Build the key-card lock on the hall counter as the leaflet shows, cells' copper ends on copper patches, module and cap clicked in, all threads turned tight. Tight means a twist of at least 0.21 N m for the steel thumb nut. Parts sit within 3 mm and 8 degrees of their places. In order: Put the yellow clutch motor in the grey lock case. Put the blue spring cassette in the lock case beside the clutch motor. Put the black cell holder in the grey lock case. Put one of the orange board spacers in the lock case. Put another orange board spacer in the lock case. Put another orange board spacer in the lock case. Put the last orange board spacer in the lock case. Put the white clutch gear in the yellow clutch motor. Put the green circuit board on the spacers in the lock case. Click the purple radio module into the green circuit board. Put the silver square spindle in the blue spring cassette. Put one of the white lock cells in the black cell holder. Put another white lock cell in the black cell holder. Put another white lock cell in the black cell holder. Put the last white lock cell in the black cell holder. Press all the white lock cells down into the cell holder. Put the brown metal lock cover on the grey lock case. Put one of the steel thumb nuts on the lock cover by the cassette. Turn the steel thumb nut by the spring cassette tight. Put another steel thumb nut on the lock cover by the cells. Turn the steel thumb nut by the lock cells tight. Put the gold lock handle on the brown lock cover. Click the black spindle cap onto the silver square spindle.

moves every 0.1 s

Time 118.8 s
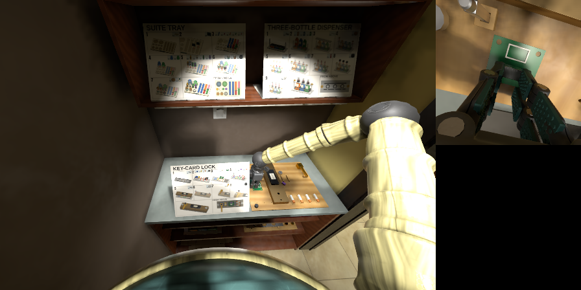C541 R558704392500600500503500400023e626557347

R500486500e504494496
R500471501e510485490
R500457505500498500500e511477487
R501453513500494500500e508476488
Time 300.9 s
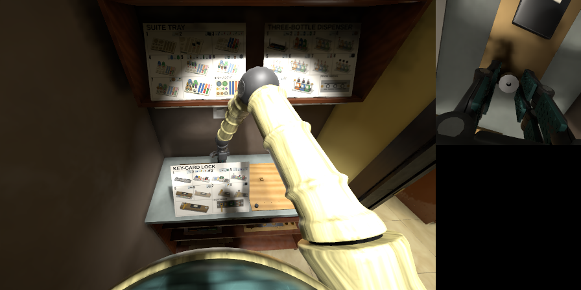C541 R507695425500600500485500599032e530538361

R500500499499478500500
R500500499500464500500
R500500500500452500500e527504505
R500499500500446500500
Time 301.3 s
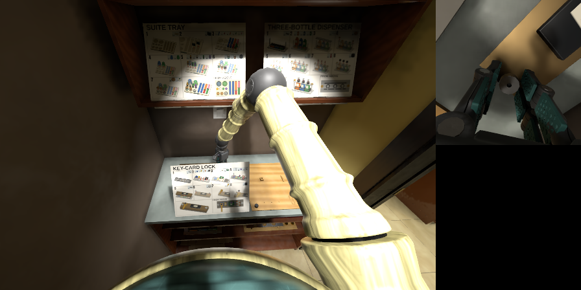C541 R507695425500600499438501579032e538540363

R500499500500444500500
R500499500500444500500e532508505
R500500500500443500500
R500500500500443500500
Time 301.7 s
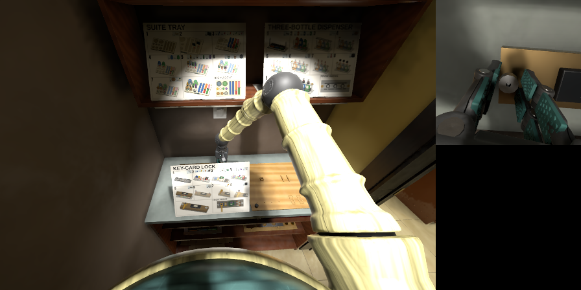C541 R507695425501600500400501505032e551543365

R500500500500444500500
R499499500499443500500e531515503
R499500499499444500500
R501500500500444501500
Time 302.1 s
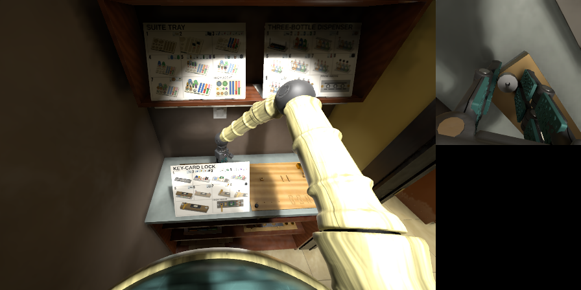C541 R506695425501600499431500428032e563549367

R500500499500445501500
R499500499500446500500e522516501
R499500500500446500500
R500500500500446500500
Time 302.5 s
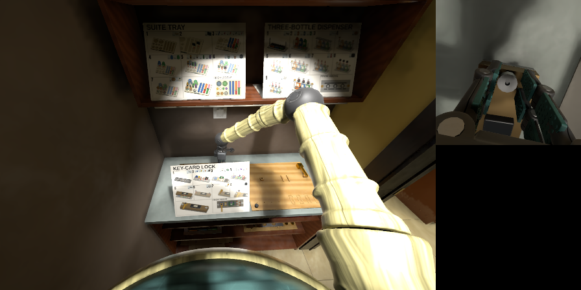C541 R506695425501600500506499400032e572555367

R500499500500446500500e516513500
R500500499500446500500
R500501500500447500500
R499500500499448500500e514515499
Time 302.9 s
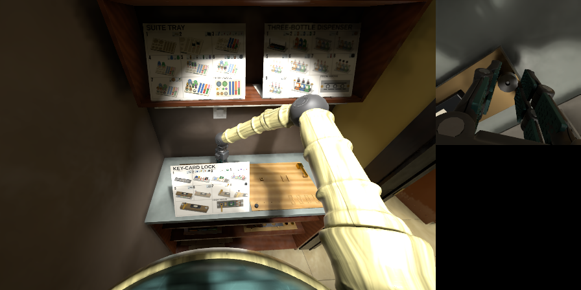C541 R506695425501600500577499436032e578561367

R499500500499449500500e519520498
R500500500500448501500
R501500499500448501500e510510499
R499499499500448500500e514517498
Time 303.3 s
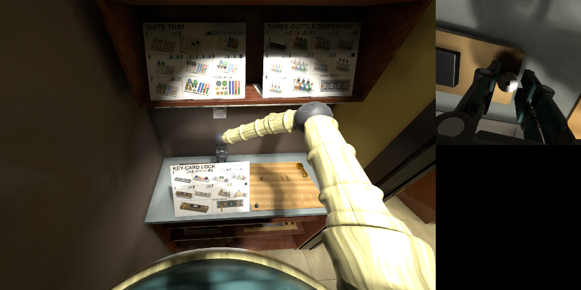C541 R506694425500600500600500510032e584567366

R499500499500454500500e516524498
R500501500500460500468
R500500501500474500500
R500500500500489500500
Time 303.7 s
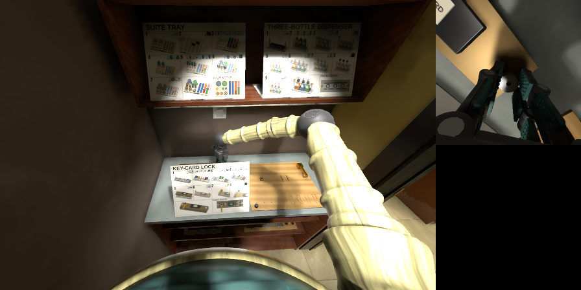C541 R506695425501600500578500563024e588573366

hold
R500500499
R500500499500509500500e500500500
R500500499500523500500
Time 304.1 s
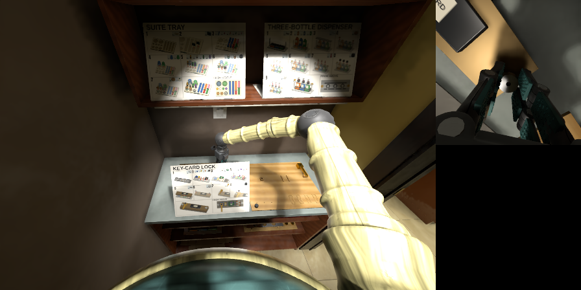C541 R506695425500600500578500563023e588573366

R500500499500536500500e488483502
R500500499500546500500e481475503
R500500499500551500500
R500500499500552499500
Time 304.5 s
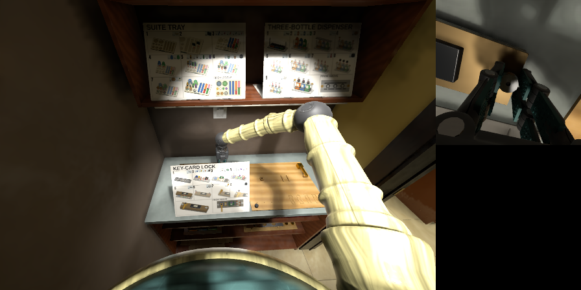C541 R507695426500600500600500500023e583565367

R500500499500552499500e488488501
R500500499500552499500
R500500499500552499500
R500500499500552499500e487487500
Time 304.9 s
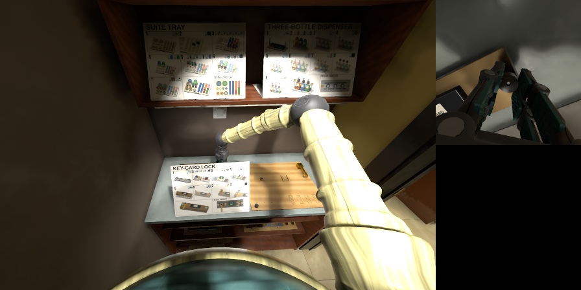C541 R506695425500600500571500429023e577559367

R500500499500553499500
R500500499500554500500
R500500499500555500500e484487500
R500500499500556499500
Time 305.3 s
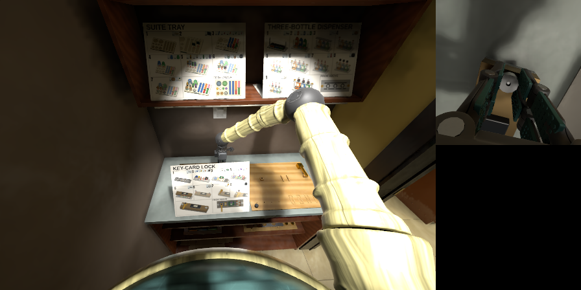C541 R506695425500600500497500400023e571554367

R500500499499556499500
R500500499499556499500e477486499
R500500499500557499500
R500500499500557499500
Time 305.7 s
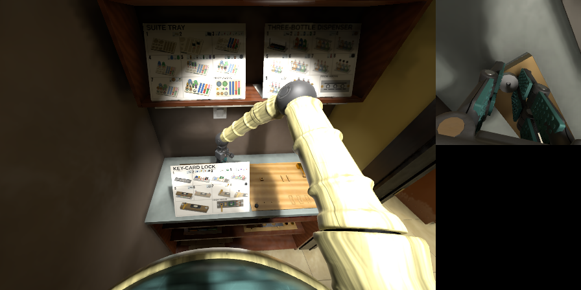C541 R506695425500600500423500436023e561548366

R500500499500557499500e473487497
R500500499500556499500
R500500499500557499500
R500500499500557499500
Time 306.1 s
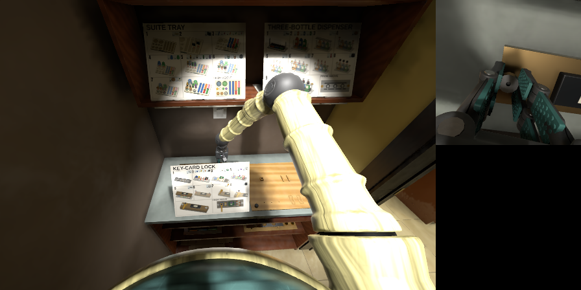C541 R506695425500600500402500517023e549543365

R500500499500557499500
R500500499500557499500e470492494
R500500499500556499500
R500500499500548500500
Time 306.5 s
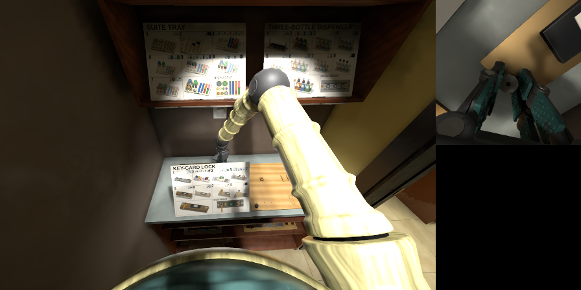C541 R506695425500600500449500586023e536539363

R500500499500539499500
R500499499500524499500
hold
hold
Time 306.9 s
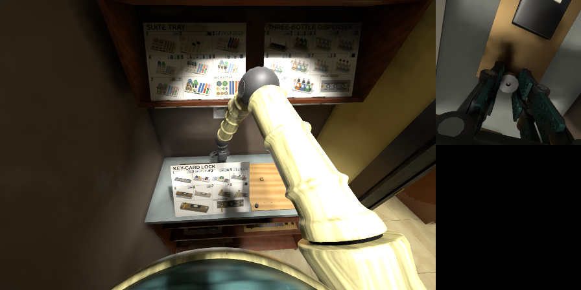C541 R507695425500600500485500599023e530538361

R500499499500500500510
R500499499500500500509
hold
R500500500
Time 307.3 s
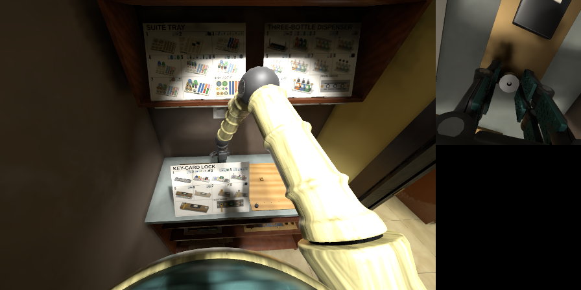C541 R507695425500600500485500599032e530538361

R500500500499499500500
R500500500499488500500
R500500500500474500500
R500500500500460500500e523503505
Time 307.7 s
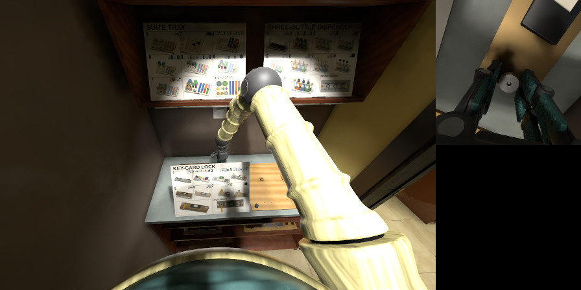C541 R507695425500600499466501594032e533539362

R499500499500449500500
R501500500500445500500
R500499500500444500500
R499499500500443501500e534509505
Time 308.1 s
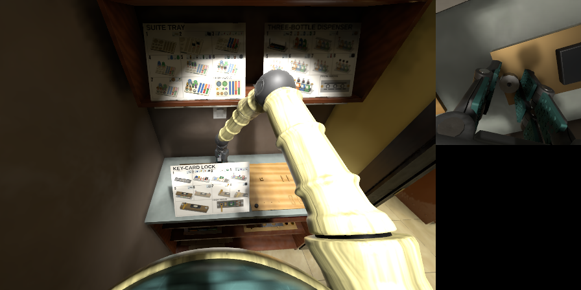C541 R507695425501600499409501541032e544541364

R499500499500443501500
R501500500500443500500e532513504
R500499500500444500500
R499500500500444500500
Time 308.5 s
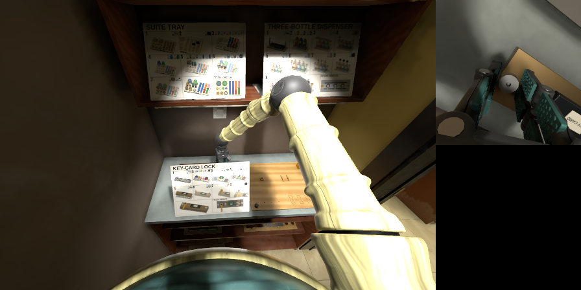C541 R506695425500600500410500457032e558546366

R499500500500443500500
R500500500500445500500e526516502
R500500499499446500500
R500500500499446500500
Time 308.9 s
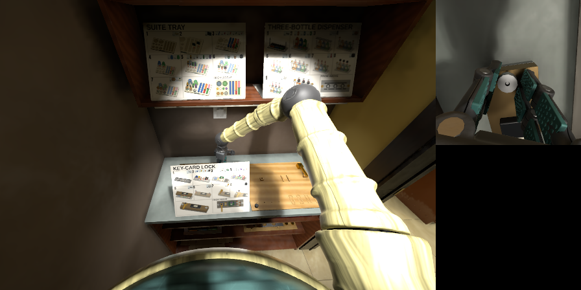C541 R506695425501600499472500404032e569553367

R499500500500446501500e520514500
R499500499500446501500
R500500499500446500500e516515500
R500500500500446500500
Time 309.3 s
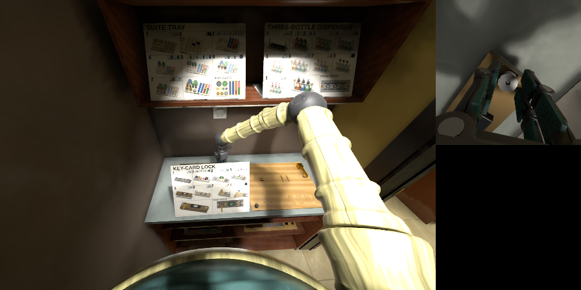C541 R506695425500600499542499409032e576559367

R500500500500448500500
R500500500500448500500e516516499
R499500499500449500500e517519499
R500500500500449501500
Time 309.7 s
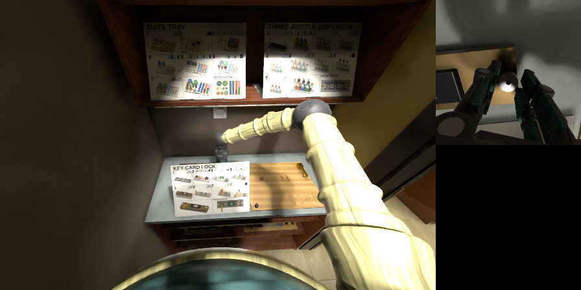C541 R506694425501600500597499476032e583565367

R500500500500448501500e510511499
R499500500500449500500e517520497
R500500499500455500500e515522498
R501500500500464500468
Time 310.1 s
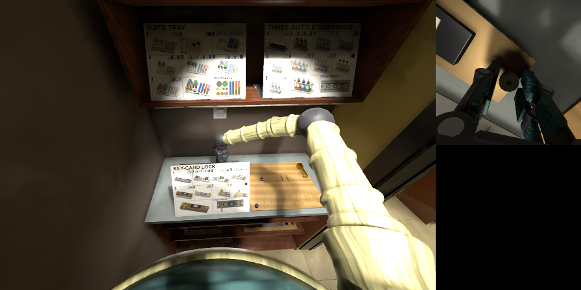C541 R507695425500600500588500548032e589572366

R500500500500479500500
R499500500500493500500
hold
R500500499500502500500
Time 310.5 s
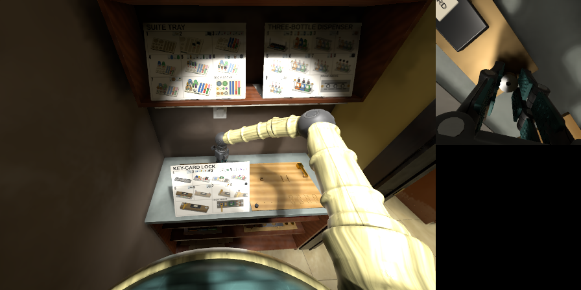C541 R507695426500600500577500564023e589573366

R500500499500513500500e501502500
R500500499500527500500
R500500499500540500500e483477503
R500500499500549500500
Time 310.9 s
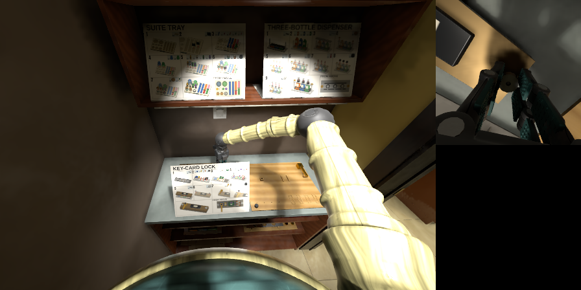C541 R506695425500600500595500532023e586570366

R500499499500552499500
R500499499500553499500
R500499499500553499500
R500499499500553499500e487488501
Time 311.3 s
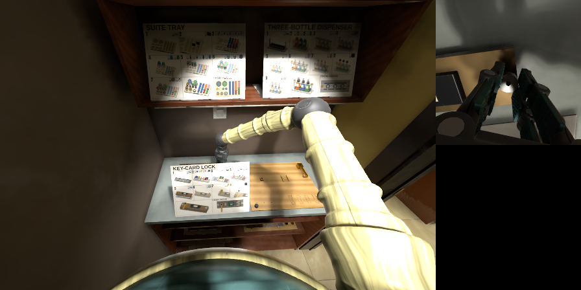C541 R506695425500600500589500455023e579562367

R500499499499553499500
R500499499499553500500
R500500499500552499500e485487500
R500500499500554499500
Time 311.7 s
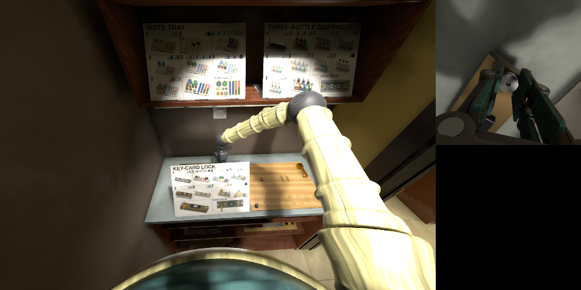C541 R506695425500600500529500404023e574557367

R500500499500554499500
R500500499500555499500e478486500
R500500499500556500500
R500500499500557500500
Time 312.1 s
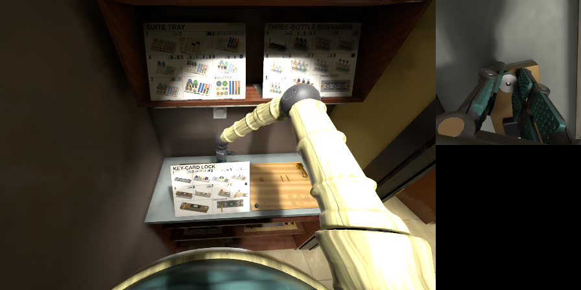C541 R506695425500600500449500414023e566550367

R500500499499557499500e475486498
R500500499499557499500
R500500499500557499500
R500499499500549499500
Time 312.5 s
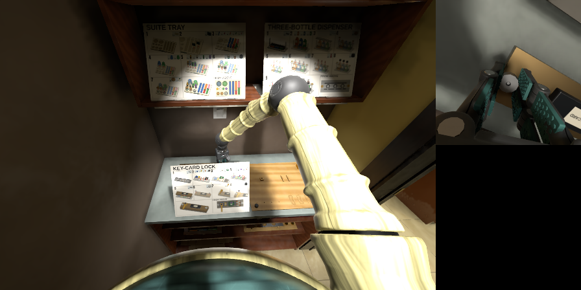C541 R506695425500600499401500483023e554545366

R500499499500539499500e481492497
R500499499500530499500
R500499499500523500500
R500499499500520499500
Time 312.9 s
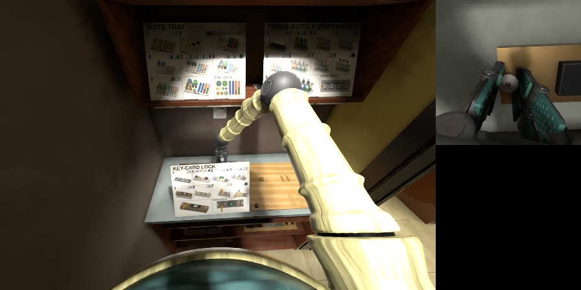C541 R506695425500600500405500531023e547542365

R500499499500520499500
R500499499500520500500
R500499499500520500500
R500499499500520500500
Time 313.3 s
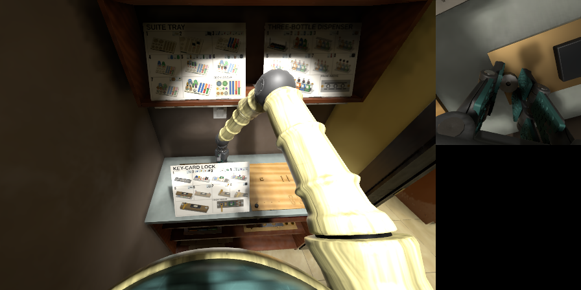C541 R507695425500600500419500558023e542540364

R500499499500519500500
R500499499500515499500
R500500500500495500500
hold
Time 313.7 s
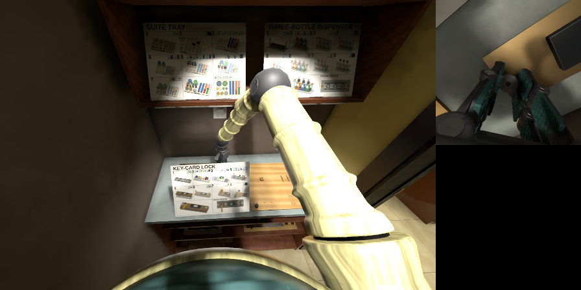C541 R507695425500600500427500569023e540540363

hold
hold
hold
R500499500500503500500
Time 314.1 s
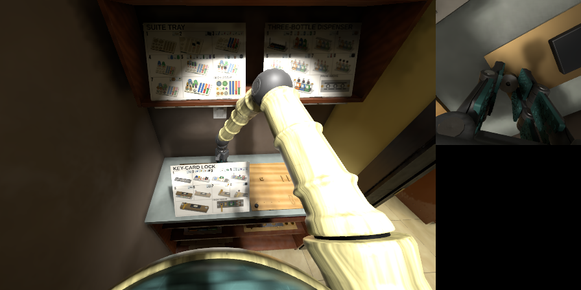C541 R507695425500600500425500566023e541540363

R500499500500507500500
R500499500500508500500
R500499500500507500500
R500499500500505500500
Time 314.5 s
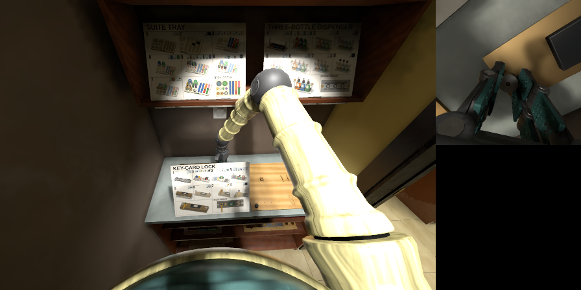C541 R507695425500600499431500572023e540540363

hold
hold
R500499500500502500510
R500499500500502500509
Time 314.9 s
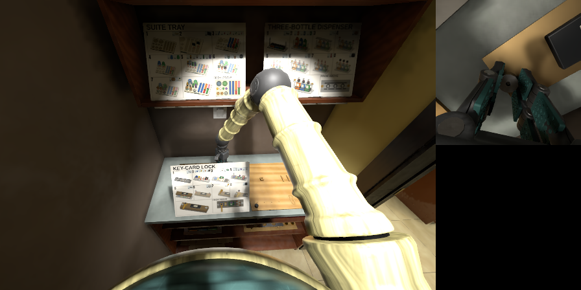C541 R507695425500600499432500573028e539540363

hold
hold
hold
hold
hold
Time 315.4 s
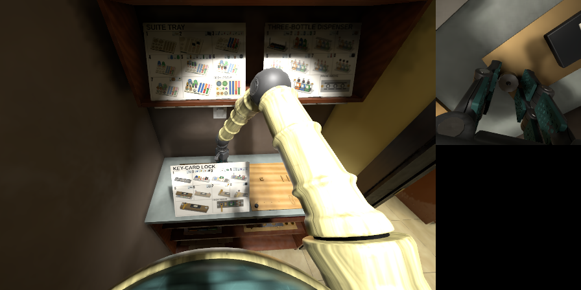C541 R507695425500600499433500574032e539540363

R501487500
R506475500500499500516
R523475503500495500500
R540484505500492500500e536489499
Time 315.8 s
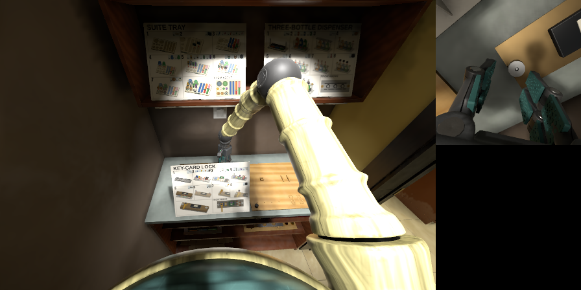C541 R514686427500600500429500571048e544533362

R551494507500491500500e544496501
R555500510500491500500e545501501
R498501501500499500500
hold
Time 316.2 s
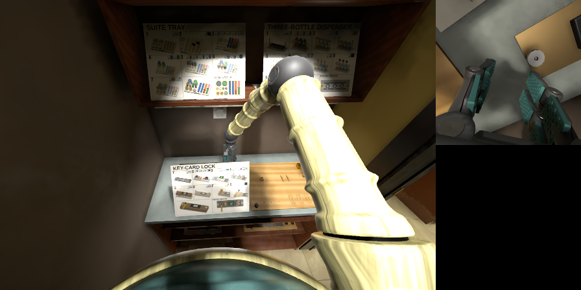C541 R520686427500600499426500568048e551532362

hold
hold
hold
R502504497
R504508494
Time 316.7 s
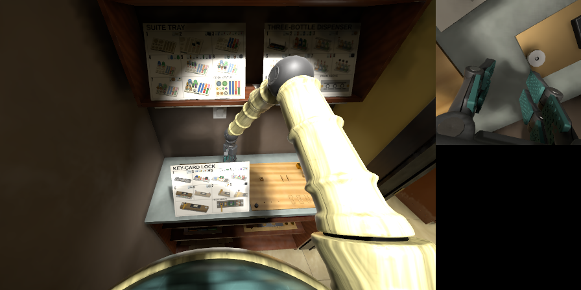C541 R520686426500600499426500567048e551532362

R505509492
R505507492
R503503495500500499500
R501501498
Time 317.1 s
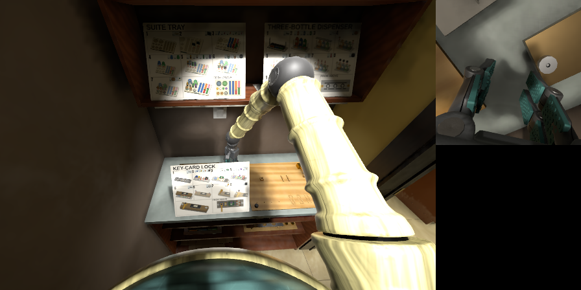C541 R522689423500600499426500568048e551532362

hold
hold
hold
Re514504502
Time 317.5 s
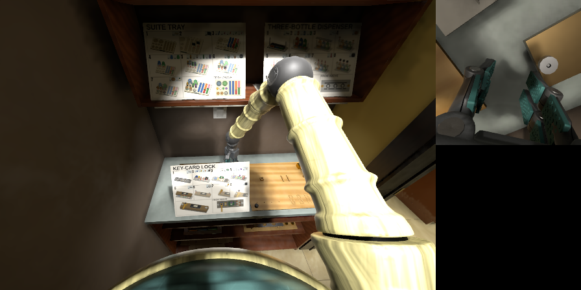C541 R522689423500600499426501567048e551532362

Re527507503
R500501500e531510503
R500501499e531511502
Re532513502
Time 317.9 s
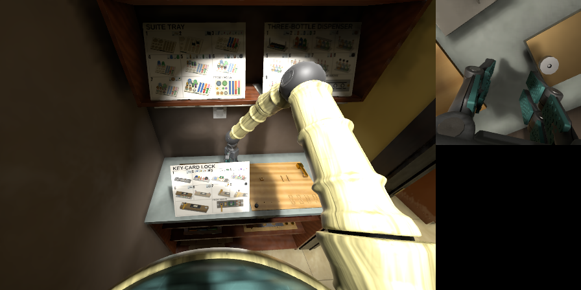C541 R522689423501600499426501567048e563536363

Re533515502
Re534516501
Re534520501
Re534522500
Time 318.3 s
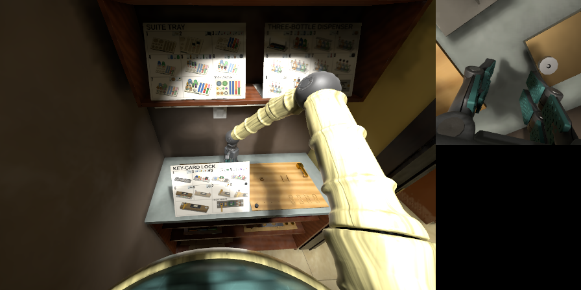C541 R522689423501600499426501567048e577543363

R500501499e533524499
Re533526498
Re532527497
Re532530496
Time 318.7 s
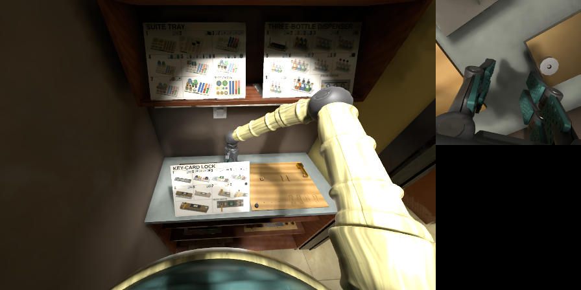C541 R522689423501600500426501567048e591554363

Re529533496
Re527534495
Re526537494
Re522537494
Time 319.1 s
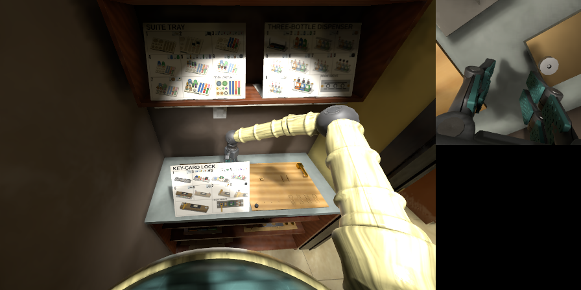C541 R522689423501600500426501567048e603569361

R499501499e520536493
hold
hold
hold
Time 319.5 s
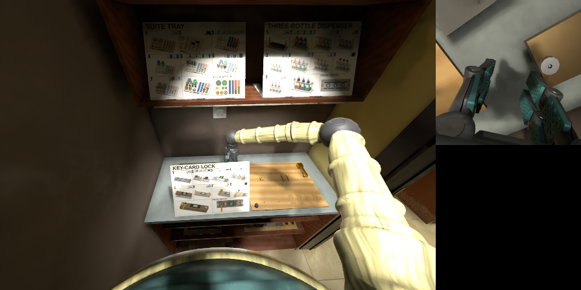C541 R522689423501600500426501568048e608578359

R499500499499500500500
hold
hold
R506493501500501500500
